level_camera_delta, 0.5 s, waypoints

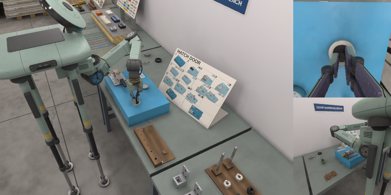R -70 925 1015, 1 100 -1, -89 0 -45, 11. Base. Camera 1042, 0 67 74, 100 0 0

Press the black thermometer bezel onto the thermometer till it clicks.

R500500500500500500515 B500500500
